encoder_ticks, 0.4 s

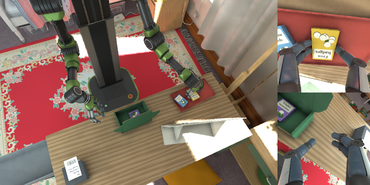R joints 10 -7 111 36 -99 29, 521 -199 1006, 67 13 -73, 57 -72 39, 40, tips 0 -29 146, 12 28 147, -12 28 147. L joints 20 21 61 -40 -70 -94, 566 467 882, 7 0 -100, -7 100 0, 57, tips 0 37 146, 12 -37 147, -12 -37 147. Torso joints 775. Base. Camera 961 -149 2198, -38 18 -91, 40 92 1
2164,1974,3309,2462,919,2379,40,0,-29,146,12,28,147,-12,28,147,2278,2289,2739,1596,1246,973,57,0,37,146,12,-37,147,-12,-37,147,775,0,0,2048

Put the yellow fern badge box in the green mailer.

2163,1974,3310,2461,919,2379,40,0,-29,146,12,28,147,-12,28,146,2278,2281,2771,1599,1228,957,40,0,22,143,12,-25,144,-12,-25,145,775,0,0,2048
